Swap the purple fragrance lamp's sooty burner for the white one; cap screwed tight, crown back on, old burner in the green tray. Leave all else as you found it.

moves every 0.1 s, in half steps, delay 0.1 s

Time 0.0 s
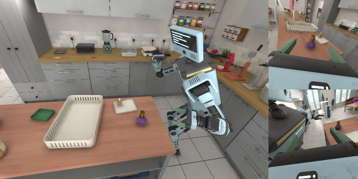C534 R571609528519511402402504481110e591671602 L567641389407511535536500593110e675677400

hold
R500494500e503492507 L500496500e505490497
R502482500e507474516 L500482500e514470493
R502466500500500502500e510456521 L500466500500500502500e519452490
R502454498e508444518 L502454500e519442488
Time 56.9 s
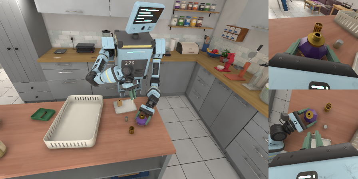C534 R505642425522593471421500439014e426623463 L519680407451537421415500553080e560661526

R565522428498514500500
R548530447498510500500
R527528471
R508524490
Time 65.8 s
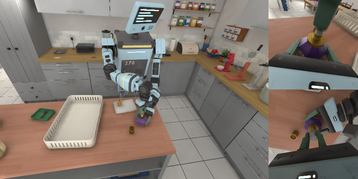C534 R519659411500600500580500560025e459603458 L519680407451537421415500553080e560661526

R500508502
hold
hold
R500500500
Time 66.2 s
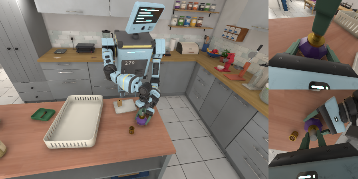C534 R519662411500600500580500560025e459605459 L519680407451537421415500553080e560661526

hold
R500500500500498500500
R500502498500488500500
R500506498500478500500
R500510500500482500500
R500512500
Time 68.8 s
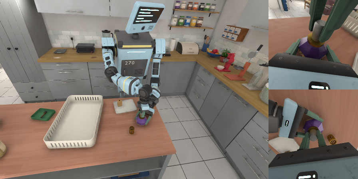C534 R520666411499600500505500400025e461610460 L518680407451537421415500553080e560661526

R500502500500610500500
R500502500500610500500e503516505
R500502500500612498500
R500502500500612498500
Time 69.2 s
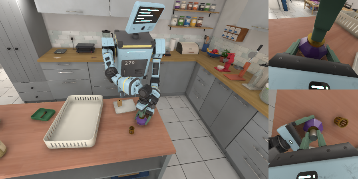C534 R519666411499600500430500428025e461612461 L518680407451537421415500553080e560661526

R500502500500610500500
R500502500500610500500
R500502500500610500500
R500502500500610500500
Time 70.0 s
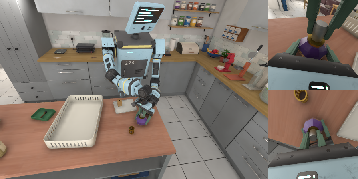C534 R519666411500600501435499576025e463616463 L519680407451537421415500553080e560661526

R500502498500610500500
R500502498500608500500
R500502498500592500500
R500502498500572500500
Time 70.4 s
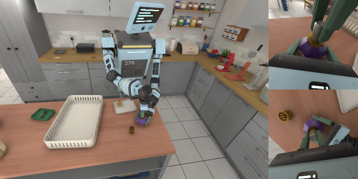C534 R519666411500600501511499599025e464618464 L519680407451537421415500553080e560661526

R500502498498540500500
R500502498498514500500
hold
hold
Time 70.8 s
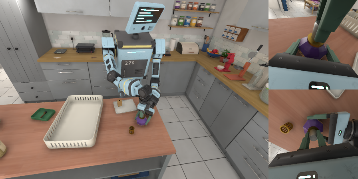C534 R519666411500600501543500590025e465619464 L519680407451537421415500553080e560661526

R500500500500500500500
hold
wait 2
R500500498500478500512
R500502498500454500500
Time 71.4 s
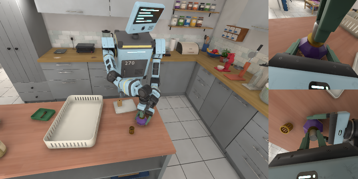C534 R519666411500600501544500590025e465619464 L519680407451537421415500553080e560661526

R500502498500430500500
R500500500500408500500
R500500500500398500500
R500500500498396500500
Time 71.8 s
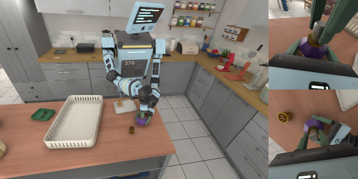C534 R520666411499600501495499600037e464618464 L519680407451537421415500553080e560661526

R500500500498396500500
R500500500500396500500
R500500500500394500500
R500500500500394500500
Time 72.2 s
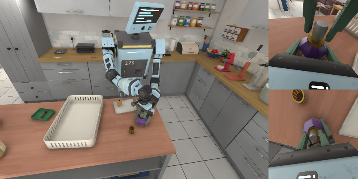C534 R519666411500600500426499568037e463615462 L519680407451537421415500553080e560661526

R500500502500396500500
R500500502500396500500
R500500500500396500500e498498500
R500498500500396500500
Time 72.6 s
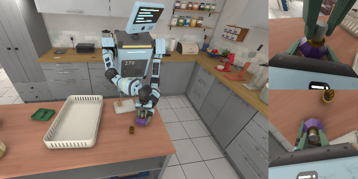C534 R519666411499600501400499496037e461613461 L519680407451537421415500553080e560661526

R502500500500396500500
R500500498498396500500
R500502500500396500500
R500500502500396500500
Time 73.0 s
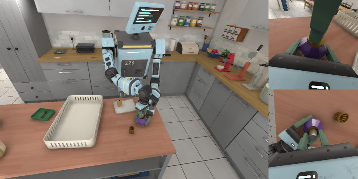C534 R520666411499600500432500427037e461612461 L519680407451537421415500553080e560661526

R500498500500394500500
R500500500500394500500
R500500500500396500500
R500500500500396500500
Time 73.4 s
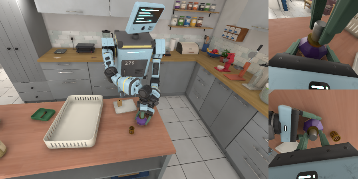C534 R520666411499600500504500400037e461610460 L519680407451537421415500553080e560661526

R500500500500396498500
R500500500500396500500
R500500500500396500500
R500500500500396500500
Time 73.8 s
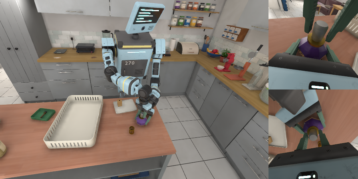C534 R519666411500600500573500432037e460608460 L519680407451537421415500553080e560661526

R500500500500396500500e500502500
R500500500500396500500
R500502502500394500500
R500500500500398500500
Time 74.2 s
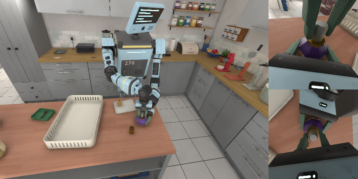C534 R519666411500600501600500503037e460608459 L519680407451537421415500553080e560662526

R500500500500414500500
R502498500500432500500
R500500500500462500500
R500502500500488500500
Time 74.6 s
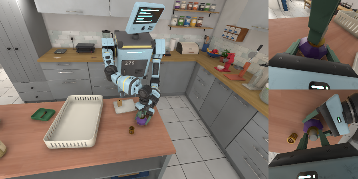C534 R519666411500600501577500563037e460607459 L519680407451537421415500553080e560661526

hold
R500500502500500500463
hold
hold
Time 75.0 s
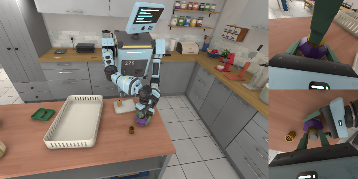C534 R520666411500600501574500568033e460607459 L519680407451537421415500553080e560661526

R500500500
hold
hold
R500500500500532500500
R500500500500566500500
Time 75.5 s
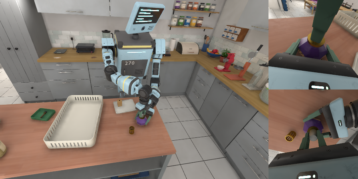C534 R519666411500600501576500565025e460607459 L519680407451537421415500553080e560661526

R500500500500590500500
R500500500500604500500
R500500500500608500500
R500500500500610500500
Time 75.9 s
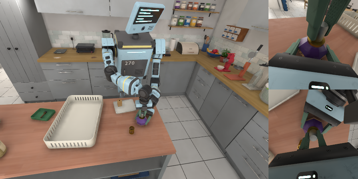C534 R520666411500600500600500501025e460607459 L519680407451537421415500553080e560661526

R500500500500610500500
R500500500500610500500e505512505
R498500500500610500500
R498500500500610500500
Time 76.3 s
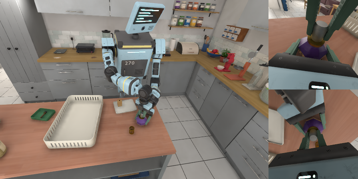C534 R520666411500600500569500428025e460609460 L519680407451537421415500553080e560661526

R498500500502610500500
R500500500502610500500
R500500500500610500500
R500500500500610500500
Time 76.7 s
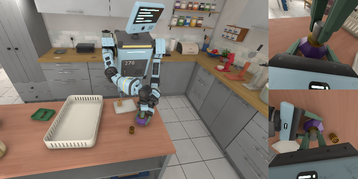C534 R520666411499600500494500400025e461610460 L519680407451538421415500553080e560661526

R500500500500610500500
R500500500500610500500
R500500500500610500500
R500500500500610500500
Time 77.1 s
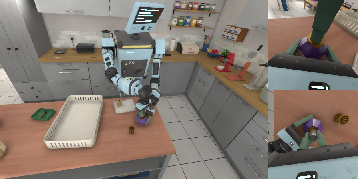C534 R519666411499600500423500437025e461612461 L519680407451537421415500553080e560661526

R500500500500610498500e503514505
R500500500500610498500
R500500500500610500500
R500500500500610500500
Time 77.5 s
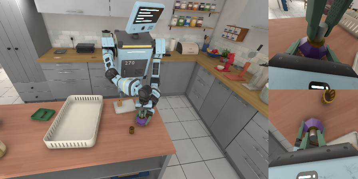C534 R519667411500600500401499514025e462614462 L519680407451537421415500553080e560661526

R500500500500610500500
R500500500500610500500
R500498498500610500500
R500498498500610500500
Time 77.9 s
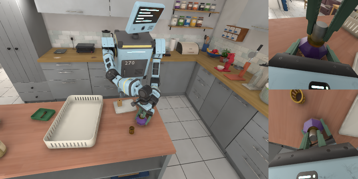C534 R519667411499600501443499582025e463615463 L519680407451537421415500553080e560661526

R500498498500612500500e505516507
R498498500498608500500
R500500500498592500500
R500500500500484500500 L500500500500498500500
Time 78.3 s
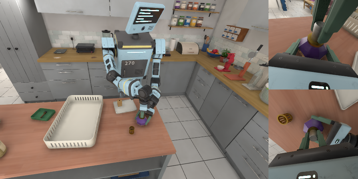C534 R519667411499600500518500598026e464619464 L519680407450537422416500554080e561661526

hold
hold
hold
hold
R500500498500522500500
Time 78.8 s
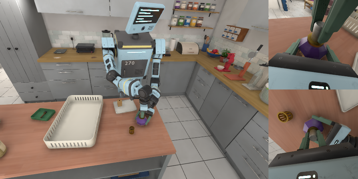C534 R519667411499600500503500600025e464618463 L519680407451537421415500553080e560661526

R498500498500542500500
R498500498500542498500
R500500498500532500500
R500500498500518500500
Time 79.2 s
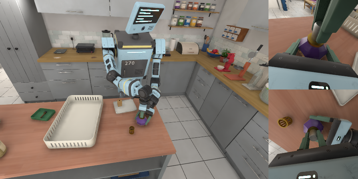C534 R519667411500600501524499597025e464619464 L519680407450538422415500553080e560661526

hold
hold
R498500498500516500500
R498500498500530500500
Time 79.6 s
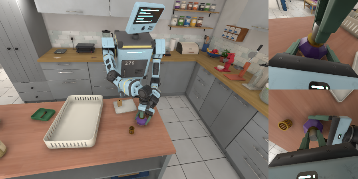C534 R519667411499600501531499595025e464619464 L519680407450537422416500554080e561661526

R500500498500532500500
R500500498498524500500
R500500498498516500500
hold
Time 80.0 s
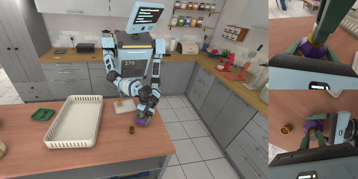C534 R519667411499600501548499588025e464619464 L519680407449537422416500554080e561661525

hold
R500500498500504500516
hold
hold
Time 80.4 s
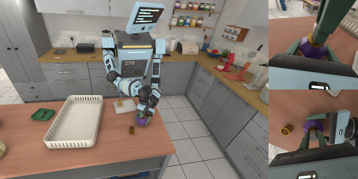C534 R519667411499600501550500587035e464619464 L519680407450537422416500554080e561661526

hold
R500496500
R500474500
R498452498500500500519
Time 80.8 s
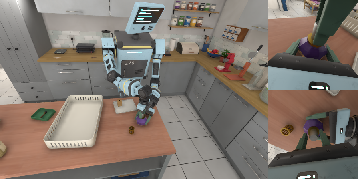C534 R519666411500600501551500586041e465619464 L519680407451537421415500553080e560661526

R495446495498494500500
R490456490496482499500
R484476480493454496500
R480494471487428495500
